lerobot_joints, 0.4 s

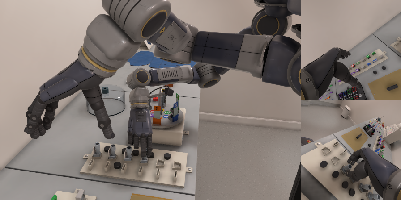R joints 23 44 -66 73 74 -80 -69, 445 -8 65, 0 0 -100, -27 96 0, 23, tips 15 27 124, 24 65 125, 6 65 125, -10 40 66, -21 39 59. L joints -22 91 67 101 -58 -102 -69, 497 344 359, 0 0 -100, -100 0 0, 96, tips 15 12 123, 21 -106 124, 4 -106 125, -13 -107 122, -28 -104 102. Torso joints 697. Base. Camera 302 710 612, 16 -88 -44, -98 -18 1
{"right_j1.pos": 23.4, "right_j2.pos": 44.4, "right_j3.pos": -66.1, "right_j4.pos": 73.4, "right_j5.pos": 74.3, "right_j6.pos": -79.8, "right_j7.pos": -69.5, "right_grip.pos": 24, "right_thumb_x.pos": 14.8, "right_thumb_y.pos": 27.4, "right_thumb_z.pos": 124.0, "right_index_x.pos": 23.8, "right_index_y.pos": 65.3, "right_index_z.pos": 125.2, "right_middle_x.pos": 5.9, "right_middle_y.pos": 65.4, "right_middle_z.pos": 124.7, "right_ring_x.pos": -9.9, "right_ring_y.pos": 40.2, "right_ring_z.pos": 65.8, "right_little_x.pos": -21.0, "right_little_y.pos": 39.4, "right_little_z.pos": 59.3, "left_j1.pos": -21.8, "left_j2.pos": 90.7, "left_j3.pos": 66.8, "left_j4.pos": 100.7, "left_j5.pos": -57.9, "left_j6.pos": -102.2, "left_j7.pos": -68.5, "left_grip.pos": 100, "left_thumb_x.pos": 15.1, "left_thumb_y.pos": 12.0, "left_thumb_z.pos": 123.1, "left_index_x.pos": 21.1, "left_index_y.pos": -105.6, "left_index_z.pos": 124.2, "left_middle_x.pos": 4.0, "left_middle_y.pos": -106.2, "left_middle_z.pos": 125.3, "left_ring_x.pos": -12.5, "left_ring_y.pos": -106.9, "left_ring_z.pos": 121.5, "left_little_x.pos": -28.1, "left_little_y.pos": -104.4, "left_little_z.pos": 102.2, "t1.pos": 697.0, "forward.pos": 0.0, "left.pos": 0.0, "turn_left.pos": 0.0}

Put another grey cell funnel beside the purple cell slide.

{"right_j1.pos": 23.5, "right_j2.pos": 44.3, "right_j3.pos": -66.0, "right_j4.pos": 73.4, "right_j5.pos": 74.2, "right_j6.pos": -79.7, "right_j7.pos": -69.5, "right_grip.pos": 16, "right_thumb_x.pos": 14.8, "right_thumb_y.pos": 30.9, "right_thumb_z.pos": 124.0, "right_index_x.pos": 23.8, "right_index_y.pos": 61.8, "right_index_z.pos": 125.2, "right_middle_x.pos": 5.9, "right_middle_y.pos": 62.4, "right_middle_z.pos": 124.7, "right_ring_x.pos": -10.0, "right_ring_y.pos": 40.6, "right_ring_z.pos": 64.9, "right_little_x.pos": -21.4, "right_little_y.pos": 39.4, "right_little_z.pos": 58.8, "left_j1.pos": -21.8, "left_j2.pos": 90.7, "left_j3.pos": 66.8, "left_j4.pos": 100.6, "left_j5.pos": -57.9, "left_j6.pos": -102.2, "left_j7.pos": -68.5, "left_grip.pos": 100, "left_thumb_x.pos": 15.1, "left_thumb_y.pos": 12.0, "left_thumb_z.pos": 123.1, "left_index_x.pos": 21.1, "left_index_y.pos": -105.6, "left_index_z.pos": 124.2, "left_middle_x.pos": 4.0, "left_middle_y.pos": -106.2, "left_middle_z.pos": 125.3, "left_ring_x.pos": -12.5, "left_ring_y.pos": -106.9, "left_ring_z.pos": 121.5, "left_little_x.pos": -28.1, "left_little_y.pos": -104.4, "left_little_z.pos": 102.2, "t1.pos": 697.0, "forward.pos": 0.0, "left.pos": 0.0, "turn_left.pos": 0.0}
